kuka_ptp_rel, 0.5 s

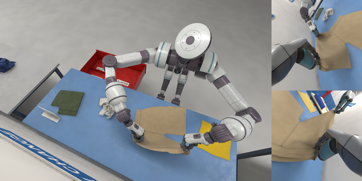R joints -44 129 69 96 122 -37 -69, 818 -172 936, 40 5 -91, 0 100 5, 0, tips 22 52 151, 31 71 154, 6 70 154. L joints 105 48 -51 103 88 -75 -41, 785 173 1069, 39 5 -92, -13 99 0, 0, tips 23 -53 151, 31 -70 155, 6 -62 151. Torso joints 360. Base. Camera 1043 -78 2011, -50 -21 -84, -36 93 -2

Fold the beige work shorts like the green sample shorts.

; hold
